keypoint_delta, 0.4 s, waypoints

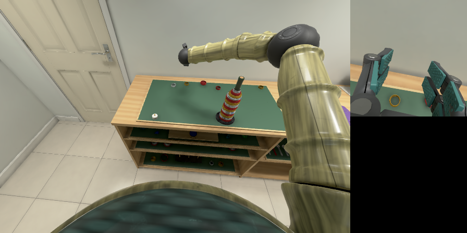R 92 446 962, 14 46 87, 99 1 -16, 63. Base. Camera 687, 0 74 67, 100 0 0

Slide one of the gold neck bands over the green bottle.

R503661507 B500500500
